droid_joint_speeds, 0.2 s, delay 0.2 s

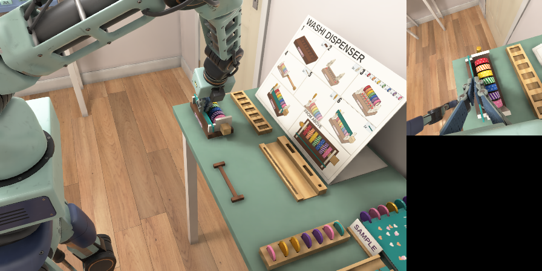R joints 19 59 43 106 -22 21 117, 486 253 62, 0 48 -88, 100 -1 0, 3. Torso joints 442. Base. Camera 212 -503 672, 25 70 -67, 94 -34 0

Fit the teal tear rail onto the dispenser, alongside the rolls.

[0.01, 0.01, 0.01, -0.01, 0.00, 0.01, -0.02, 0.87, 0.000, 0.000, 0.000, 0.00]
